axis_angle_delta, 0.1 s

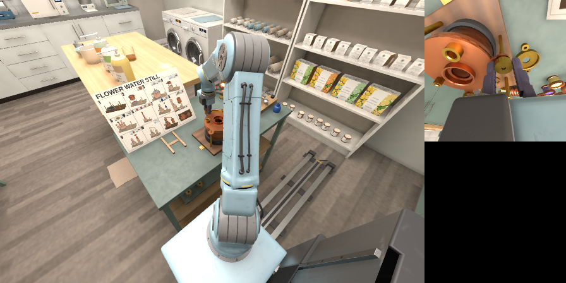R 508 -273 138, 0 0 -100, 99 -13 0, 27. Base. Camera 0 134 642, 51 -43 -75, -65 -76 0

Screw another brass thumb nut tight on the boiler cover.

position: 0.1 0.5 0.0; rotation: 0.00 0.00 -1.00 22.8; gripper: 0.0
